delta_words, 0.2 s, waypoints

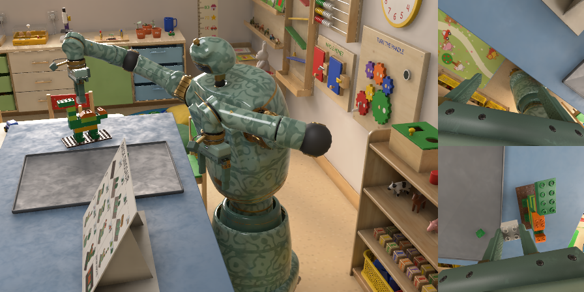R -544 676 1879, 1 100 -2, -52 2 85, 31. L -19 729 1322, 0 100 0, -58 0 82, 110. Base. Camera 893, 0 43 90, 100 0 0

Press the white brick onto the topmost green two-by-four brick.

R left 57 up 3 away 51 cw 1 close 10 L right 0 B500500500
